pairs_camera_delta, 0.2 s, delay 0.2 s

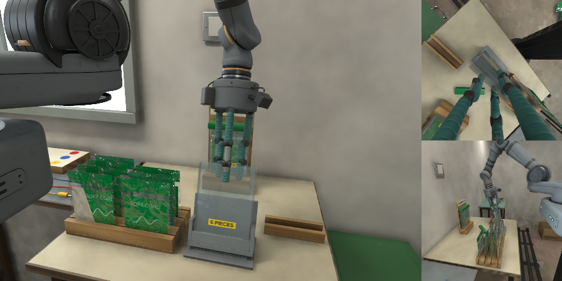R 38 72 612, -8 99 7, -21 5 -98, 36. Camera 1233, 2 -95 -32

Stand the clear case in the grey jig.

position x=-1 y=+12 z=+1 grip=-9
